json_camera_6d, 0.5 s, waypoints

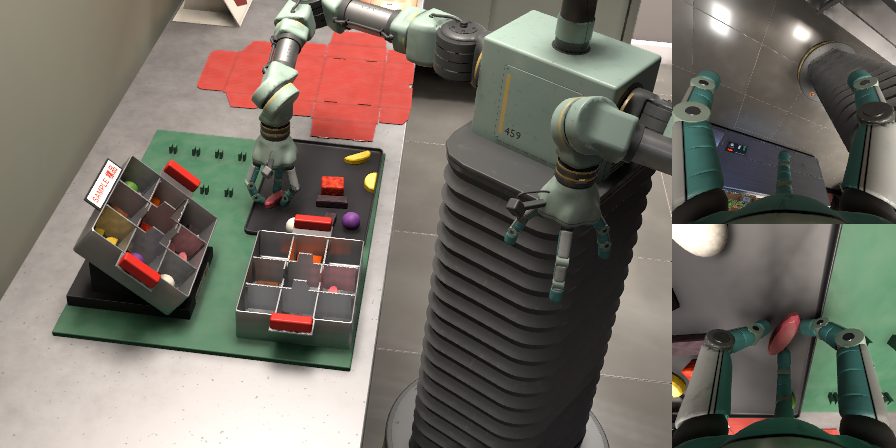R -128 -59 2142, -4 81 59, -79 -38 47, 38, tips 0 -26 148, 24 14 147, -24 14 147. L 335 55 1554, -4 80 59, -76 -41 51, 142, tips 0 82 147, 71 -41 147, -71 -41 147. Base. Camera 1259, 4 -81 -59
{"right": {"position": [-0.128, -0.059, 2.142], "rotation": [-0.606, 0.447, -0.659, -0.795, -0.385, 0.470], "gripper": 0.038, "thumb": [0.000, -0.026, 0.148], "index": [0.024, 0.014, 0.147], "middle": [-0.024, 0.014, 0.147]}, "left": {"position": [0.335, 0.055, 1.554], "rotation": [-0.653, 0.426, -0.626, -0.756, -0.413, 0.508], "gripper": 0.142, "thumb": [0.000, 0.082, 0.147], "index": [0.071, -0.041, 0.147], "middle": [-0.071, -0.041, 0.147]}, "base": [0.000, 0.000, 0.000]}

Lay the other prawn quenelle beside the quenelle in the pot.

{"right": {"position": [-0.129, -0.059, 2.142], "rotation": [-0.606, 0.447, -0.659, -0.795, -0.385, 0.470], "gripper": 0.033, "thumb": [0.000, -0.017, 0.148], "index": [0.024, 0.013, 0.147], "middle": [-0.023, 0.014, 0.147]}, "left": {"position": [0.335, 0.055, 1.554], "rotation": [-0.653, 0.427, -0.626, -0.756, -0.414, 0.507], "gripper": 0.142, "thumb": [0.000, 0.082, 0.147], "index": [0.071, -0.041, 0.147], "middle": [-0.071, -0.041, 0.147]}, "base": [0.000, 0.000, 0.000]}
